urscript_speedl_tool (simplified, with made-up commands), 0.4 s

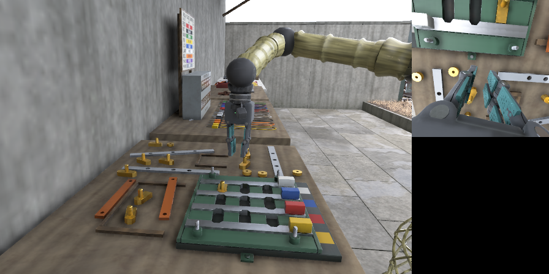R 101 280 895, 0 100 -1, -95 0 33, 25. Base. Camera 373, 0 26 97, 100 -1 0

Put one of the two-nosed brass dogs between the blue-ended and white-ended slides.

speedl(in_tool([-0.216, -0.008, 0.015, -0.01, -0.01, 0.32]), a=5)
rq_move(197)
set_base([0.000, 0.000, 0.000])
